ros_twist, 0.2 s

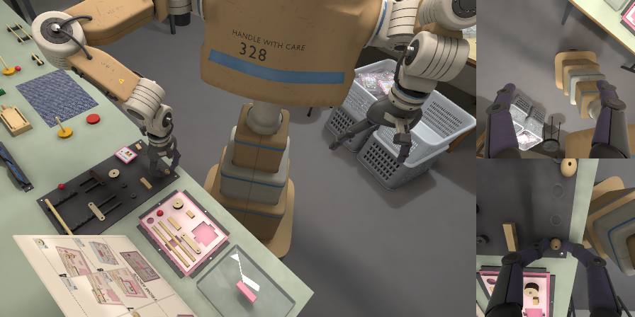R 276 -268 16, 0 1 -100, -83 55 0, 16, tips 0 -16 146, 0 16 146. L 299 232 290, 0 0 -100, 0 -100 0, 126, tips 0 75 146, 0 -74 147. Base. Camera 748 -13 757, -61 -5 -79, -18 98 8

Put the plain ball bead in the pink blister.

right_twist: {linear: {x: 0.000, y: 0.000, z: 0.000}, angular: {x: 0.00, y: 0.00, z: 0.00}}
right_gripper: {position: 0.000}
right_thumb: {thumb_x: 0.000, thumb_y: -0.009, thumb_z: -0.004}
right_index: {index_x: 0.000, index_y: 0.000, index_z: 0.000}
left_twist: {linear: {x: 0.000, y: 0.000, z: 0.000}, angular: {x: 0.00, y: 0.00, z: 0.00}}
left_gripper: {position: 0.126}
left_thumb: {thumb_x: 0.000, thumb_y: 0.000, thumb_z: 0.000}
left_index: {index_x: 0.000, index_y: 0.000, index_z: 0.000}
cmd_vel: {linear: {x: 0.000, y: 0.000}, angular: {z: 0.00}}
